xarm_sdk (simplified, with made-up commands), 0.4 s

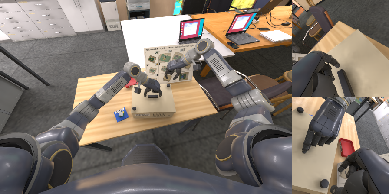R 547 -179 205, 0 0 -100, 22 98 0, 19, tips 15 23 125, 15 71 126, 7 43 74, -10 40 66, -21 39 60. L 458 -60 138, 0 0 -100, 1 100 0, 57, tips 15 2 124, 15 -95 126, 7 -43 74, -10 -40 66, -21 -39 59. Base. Head -2 57. Camera 104 -3 672, 54 -2 -84, -3 -100 0
right.set_servo_cartesian([547.2, -178.8, 205.3, -180.0, 0.0, 167.4])
right.set_gripper_position(168)
right.move_thumb(15.0, 23.1, 124.7)
right.move_index(15.4, 70.8, 125.7)
right.move_middle(6.6, 43.4, 74.5)
right.move_ring(-9.8, 40.0, 66.0)
right.move_little(-21.3, 39.2, 59.6)
left.set_servo_cartesian([457.6, -60.4, 138.0, -179.9, -0.1, 179.2])
left.set_gripper_position(503)
left.move_thumb(14.5, 2.4, 124.2)
left.move_index(14.9, -95.3, 125.5)
left.move_middle(6.6, -43.5, 74.1)
left.move_ring(-10.0, -40.2, 65.7)
left.move_little(-21.2, -39.0, 59.4)
base.move(0.0, 0.0, 0.0)
head.move(-1.8, 57.3)

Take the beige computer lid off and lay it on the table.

right.set_servo_cartesian([547.3, -178.4, 206.6, -179.9, 0.0, 167.4])
right.set_gripper_position(170)
right.move_thumb(15.0, 23.1, 124.8)
right.move_index(14.7, 71.0, 125.5)
right.move_middle(6.6, 43.3, 74.6)
right.move_ring(-9.8, 40.1, 65.6)
right.move_little(-20.7, 39.3, 59.0)
left.set_servo_cartesian([456.7, -59.7, 131.1, -180.0, -0.2, 179.2])
left.set_gripper_position(502)
left.move_thumb(14.6, 2.3, 124.2)
left.move_index(15.0, -95.5, 125.5)
left.move_middle(6.6, -43.5, 74.2)
left.move_little(-20.9, -39.0, 59.4)
head.move(-1.8, 57.2)
